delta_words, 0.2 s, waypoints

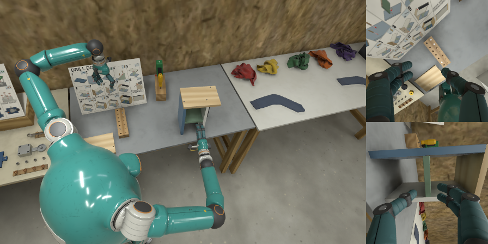R 163 1106 754, -15 1 99, 0 -100 1, 40, tips 0 -29 145, 12 28 147, -12 28 147. L -357 932 906, 0 100 0, 89 0 -45, 58, tips 0 38 146, 12 -37 147, -12 -37 147. Base. Camera 1235, 5 81 58, 100 -7 0

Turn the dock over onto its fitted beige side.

R left 2 up 1 away 6t500501500i500501500m500501500 L open 1t500500500i500500500m500500500 B500500500
